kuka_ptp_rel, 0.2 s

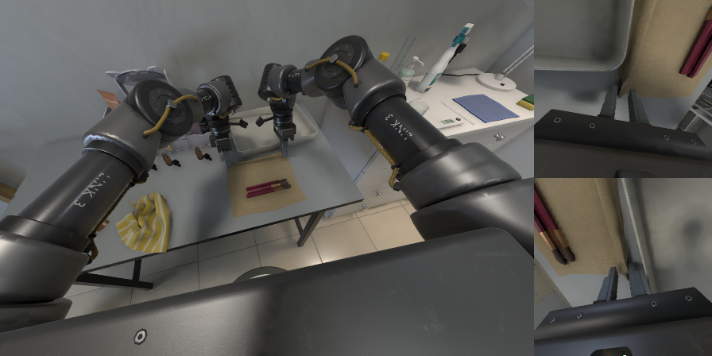R joints 97 0 -139 51 -68 50 47, 591 -172 25, -33 -2 -95, 94 5 -33, 20. L joints 93 -17 -144 36 -67 62 58, 584 50 23, -33 -2 -94, -94 -5 34, 20. Torso joints 624. Base. Head -11 55. Camera 122 -13 558, 56 -11 -82, -19 -98 0

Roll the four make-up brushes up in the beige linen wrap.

R: PTP_REL {A1 3.12, A2 3.74, A3 5.15, A4 7.20, A5 -0.53, A6 -6.24, A7 3.27}
L: PTP_REL {A1 3.66, A2 4.60, A3 9.62, A4 8.64, A5 -2.23, A6 -10.15, A7 2.41}
